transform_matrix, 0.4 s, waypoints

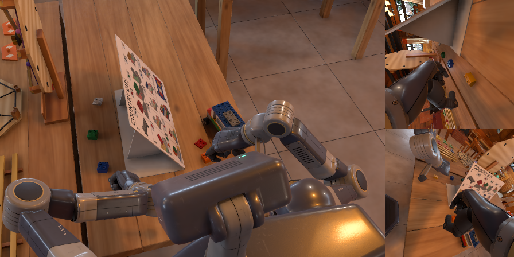R 361 -199 203, 0 0 -100, 66 75 0, 7, tips 18 31 107, 18 63 107, 7 43 74, -10 40 66, -21 39 60. L 483 96 68, 28 64 -72, -91 40 0, 25, tips 16 -19 107, 16 -74 108, 6 -43 74, -10 -40 66, -22 -39 60. Base. Camera -180 160 1129, 58 -28 -77, -44 -90 0
right matrix: -0.747 0.665 -0.001 0.361 0.665 0.747 0.000 -0.199 0.001 -0.001 -1.000 0.203; gripper: 0.007; thumb: 0.018 0.031 0.107; index: 0.018 0.063 0.107; middle: 0.007 0.043 0.074; ring: -0.010 0.040 0.066; little: -0.021 0.039 0.060
left matrix: -0.293 -0.914 0.280 0.483 -0.657 0.405 0.636 0.096 -0.695 0.002 -0.719 0.068; gripper: 0.025; thumb: 0.016 -0.019 0.107; index: 0.016 -0.074 0.108; middle: 0.006 -0.043 0.074; ring: -0.010 -0.040 0.066; little: -0.022 -0.039 0.060
base: 0.000 0.000 0.000

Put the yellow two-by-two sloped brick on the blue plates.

right matrix: -0.747 0.665 -0.001 0.362 0.665 0.747 -0.002 -0.200 -0.001 -0.002 -1.000 0.203; middle: 0.006 0.044 0.075; little: -0.021 0.039 0.059
left matrix: -0.331 -0.915 0.229 0.482 -0.756 0.403 0.516 0.095 -0.564 -0.002 -0.826 0.080; gripper: 0.028; thumb: 0.016 -0.017 0.107; index: 0.016 -0.076 0.108
